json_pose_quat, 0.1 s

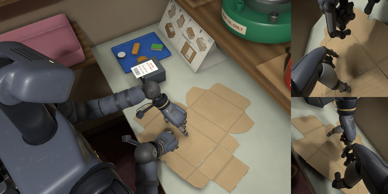R 381 -17 48, 11 2 -99, 96 26 11, 28, tips 15 18 106, 16 79 108, 6 43 75, -10 40 66, -21 39 60. L 498 38 14, 19 2 -98, -12 99 -1, 64, tips 14 8 124, 14 -99 125, 6 -44 74, -10 -40 66, -22 -39 60. Base. Camera 42 -448 1064, 35 52 -78, 76 -65 -10
{"right": {"position": [0.381, -0.017, 0.048], "rotation": [0.036, 0.608, 0.792, 0.043], "gripper": 0.028, "thumb": [0.015, 0.018, 0.106], "index": [0.016, 0.079, 0.108], "middle": [0.006, 0.043, 0.075], "ring": [-0.010, 0.040, 0.066], "little": [-0.021, 0.039, 0.060]}, "left": {"position": [0.498, 0.038, 0.014], "rotation": [0.093, -0.059, 0.994, 0.002], "gripper": 0.064, "thumb": [0.014, 0.008, 0.124], "index": [0.014, -0.099, 0.125], "middle": [0.006, -0.044, 0.074], "ring": [-0.010, -0.040, 0.066], "little": [-0.022, -0.039, 0.060]}, "base": [0.000, 0.000, 0.000]}

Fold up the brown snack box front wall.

{"right": {"position": [0.367, -0.042, 0.036], "rotation": [0.034, 0.607, 0.793, 0.042], "gripper": 0.029, "thumb": [0.016, 0.016, 0.106], "little": [-0.021, 0.039, 0.059]}, "left": {"position": [0.496, 0.041, -0.006], "rotation": [0.085, -0.059, 0.995, 0.004], "gripper": 0.049, "thumb": [0.021, -0.014, 0.127], "index": [0.017, -0.080, 0.127], "ring": [-0.010, -0.040, 0.065], "little": [-0.021, -0.039, 0.059]}}
